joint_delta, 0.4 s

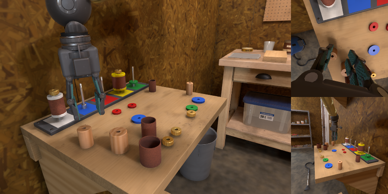R joints 129 16 25 84 -36 -56 82, 862 -182 972, 0 -1 -100, -82 -58 0, 46. Torso joints 603. Base. Camera 631 208 1165, 19 -91 -37, -98 -19 -4

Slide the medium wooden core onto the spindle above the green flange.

R492478506498509515515500 B500500500
